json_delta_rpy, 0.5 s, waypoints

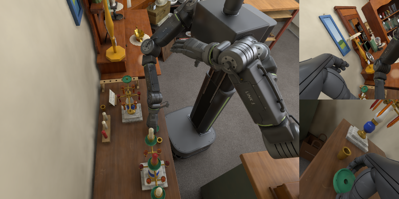R 425 114 34, 0 1 -100, 49 87 1, 50, tips 13 8 104, 20 71 105, 5 71 105, -8 34 52, -17 33 47. L 317 124 562, -2 -48 -88, -45 79 -42, 81, tips 13 10 103, 18 -89 104, 3 -90 105, -11 -90 102, -24 -88 86. Base. Camera 619 512 951, -22 -54 -81, -93 38 0

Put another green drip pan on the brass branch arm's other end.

{"right": {"position": {"x": 28.0, "y": -7.6, "z": 127.6}, "rotation": {"roll": 0.0, "pitch": -0.1, "yaw": 0.8}, "grip": 0.44, "thumb": {"thumb_x": 0.7, "thumb_y": 11.2, "thumb_z": -1.0}, "index": {"index_x": -0.5, "index_y": -6.7, "index_z": 0.0}, "middle": {"middle_x": 0.2, "middle_y": -6.7, "middle_z": -0.9}, "ring": {"ring_x": 0.1, "ring_y": -0.1, "ring_z": -3.3}, "little": {"little_x": -0.2, "little_y": 0.0, "little_z": -3.2}}, "left": {"position": {"x": 0.0, "y": -0.1, "z": 0.0}, "rotation": {"roll": 0.1, "pitch": 0.0, "yaw": 0.0}}, "base": {"forward": 0.0, "left": 0.1, "turn_left": 0.0}}
